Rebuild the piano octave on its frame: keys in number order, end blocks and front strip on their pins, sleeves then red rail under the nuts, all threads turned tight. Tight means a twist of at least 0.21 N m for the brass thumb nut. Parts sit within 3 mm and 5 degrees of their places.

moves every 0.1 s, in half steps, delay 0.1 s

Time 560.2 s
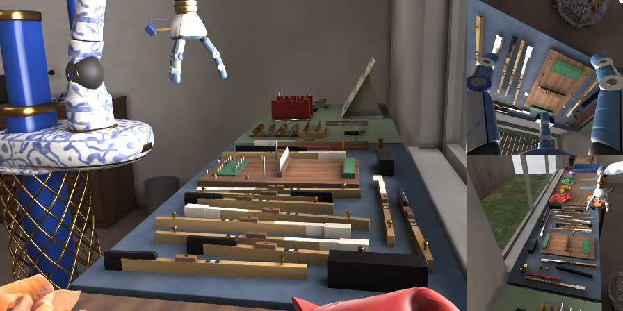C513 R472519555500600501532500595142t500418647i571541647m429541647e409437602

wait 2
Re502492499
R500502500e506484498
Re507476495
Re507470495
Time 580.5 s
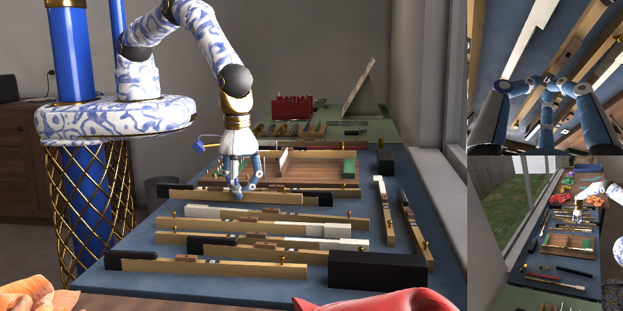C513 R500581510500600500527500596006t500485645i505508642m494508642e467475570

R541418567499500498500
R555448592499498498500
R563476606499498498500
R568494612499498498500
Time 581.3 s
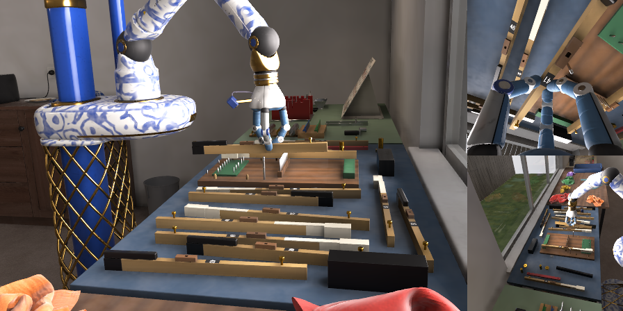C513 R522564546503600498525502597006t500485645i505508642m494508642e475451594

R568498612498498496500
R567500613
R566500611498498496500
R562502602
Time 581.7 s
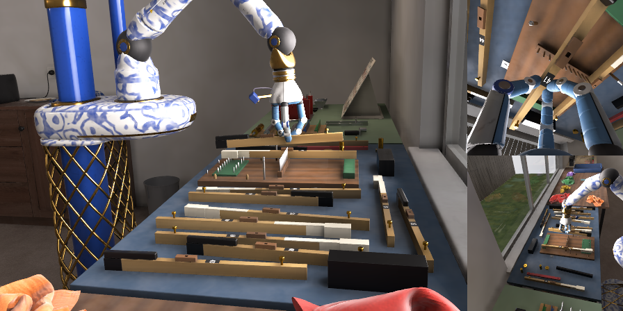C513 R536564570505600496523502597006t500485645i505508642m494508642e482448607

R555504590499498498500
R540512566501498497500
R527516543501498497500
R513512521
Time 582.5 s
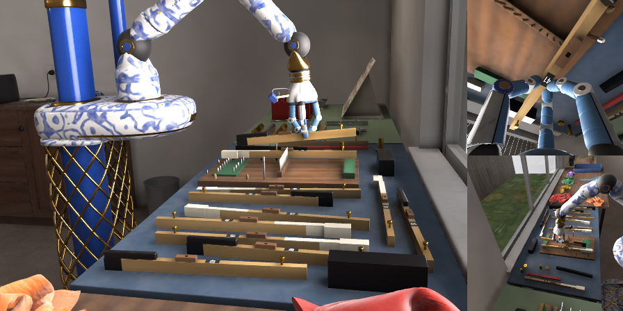C513 R549567592507600496522502598006t500485645i505508642m494508642e488451619

hold
R500502500
R501512497501500502500
R502516495
R501518497
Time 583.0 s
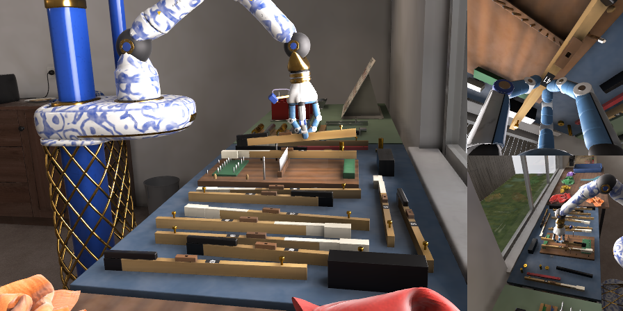C513 R549568592507600496522502598006t500485645i505508642m494508642e488452618

R500514500e508510503
R500514500e508510503
R500516500e509512501
R499516498501500502500
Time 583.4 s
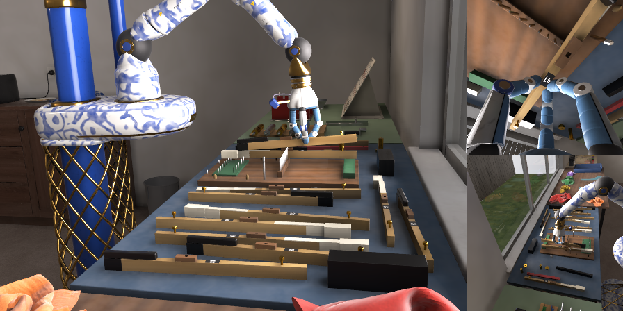C513 R549572592506600496522502598006t500485645i505508642m494508642e490454618

R501516497
R502516499501502502500
R500518500502502504500
R500516500
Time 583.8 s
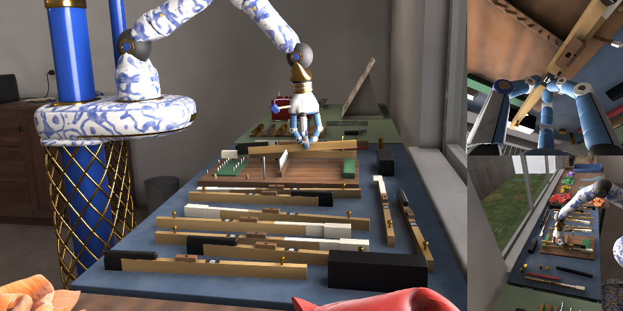C513 R549575591505600497522502597006t500485645i505508642m494508642e492457618

R500512500501500502500
hold
R500500500
hold
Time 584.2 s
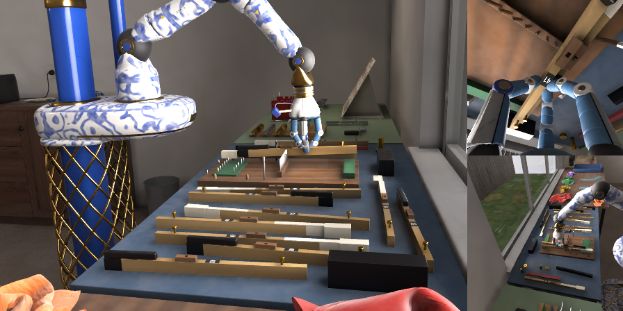C513 R549578592503600498523501597006t500485645i505508642m494508642e493460617

hold
R500498500t500513494i489491492m511491492
R500496500t500499500i499500500m501500500
R500494500i501500500m499500500
Rt500499500i501501500m499501500
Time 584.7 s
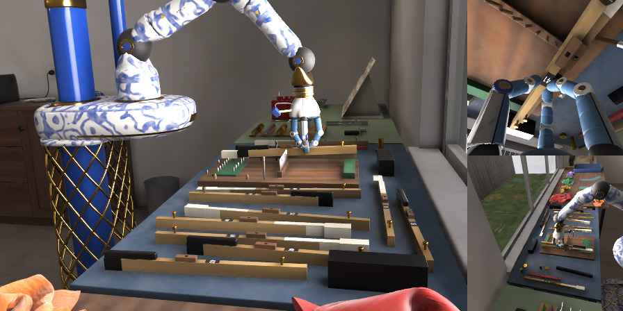C513 R549578592504600498523501597007t500484646i505508642m494508642e493460617

Rt500499499i502501499m499501499
R500498500t500498500i502501500m498501500
Rt500494500i508503502m492503502
Ri510503503m490503503
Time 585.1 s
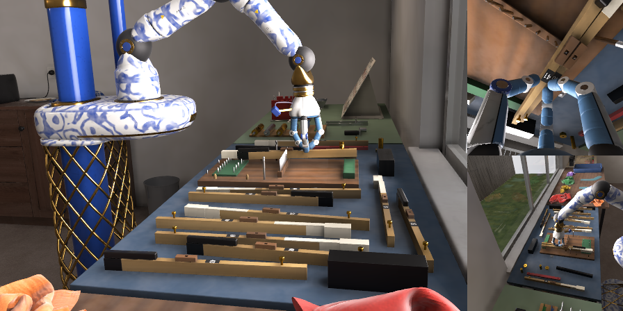C513 R550577592504600498523501597012t500482645i508510642m492509642e493459617

Ri511502503m490502503
Rt500498501i508501503m492501503
R500496500
R502482504t500499501m497501501
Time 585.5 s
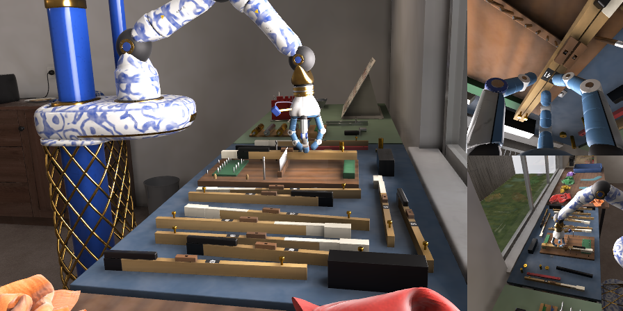C513 R550577592504600498523502597029t500476646i518512645m482512646e493459617

R504468514t500499500i502501501
R512468538501500502500
R523480566i501500500
R535492594
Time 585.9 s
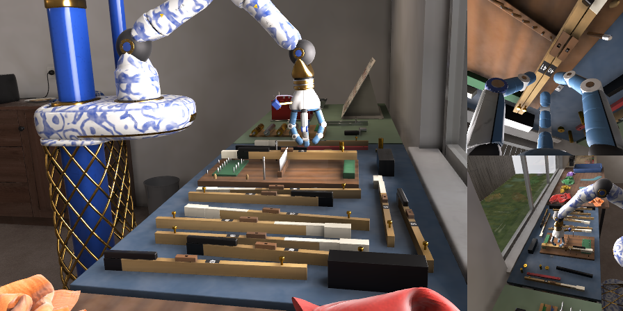C513 R551572595503600498523501597033t500475647i521513647m479512647e491456620

R540498611501500502500
R540500618
R540500618503502501500e517522567
R542500617
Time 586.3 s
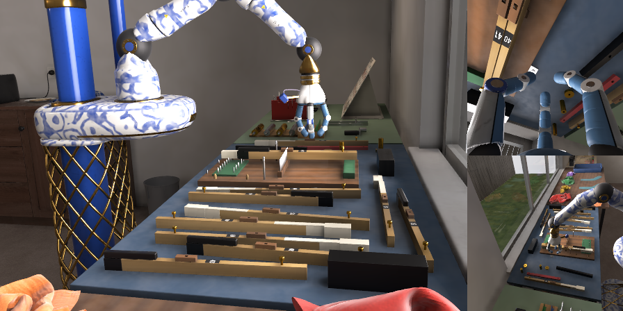C513 R558571617502600498523502597033t500475647i521512647m479513647e494458632

R540500618
R541500615501500502500
R541500615
R541500613503502501500
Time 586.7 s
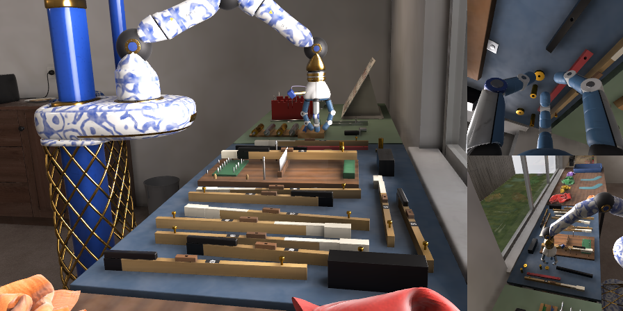C513 R566571641501600499523501597033t500475647i521512647m479513647e497464645

R536502608
R527516582
R518532553
R510542524
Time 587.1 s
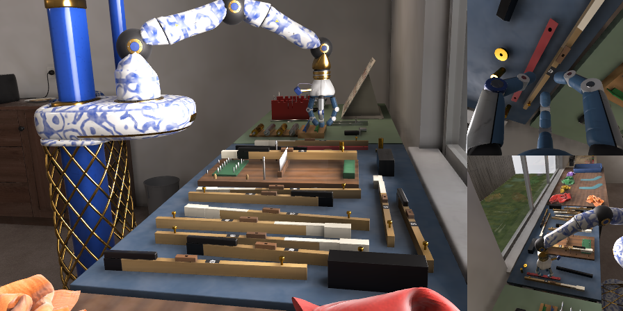C513 R574572663500600499524501597033t500475647i521512647m479513647e500476654

R504542509
R501526502
hold
R499500498
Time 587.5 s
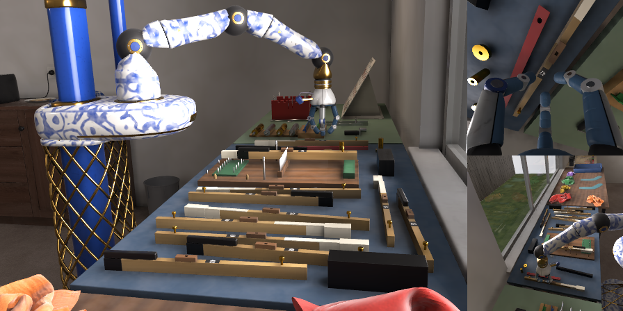C513 R575580667500600500524500597033t500475647i521512647m479513647e502483656

hold
hold
hold
R499514498
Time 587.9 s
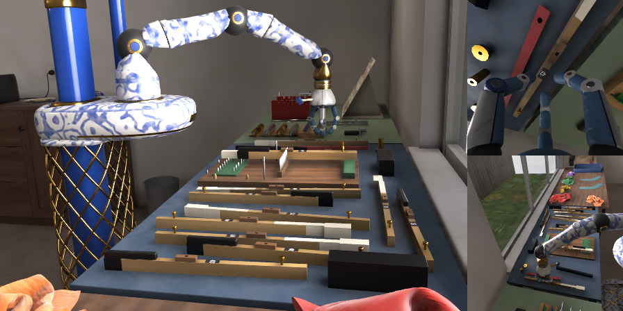C513 R575580666500600500524500597033t500475647i521512647m479513647e502483656

R497526499501500502500
R497532499
R500528500t500503500i498499500m502498500
R500524500t500508500i493496500m507496500
